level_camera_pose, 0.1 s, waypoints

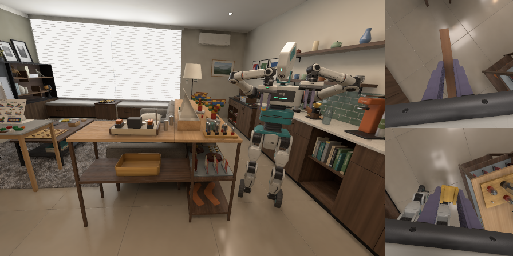R 544 229 1254, 0 100 0, -92 0 38, 33. L 759 177 1094, -16 91 -38, -92 0 38, 19. Base. Camera 517, 1 31 95, 100 -5 0
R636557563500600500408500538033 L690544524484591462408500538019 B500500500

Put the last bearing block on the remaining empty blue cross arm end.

R636557564500600500408500539021 L690544524484591462408500539008 B443503431
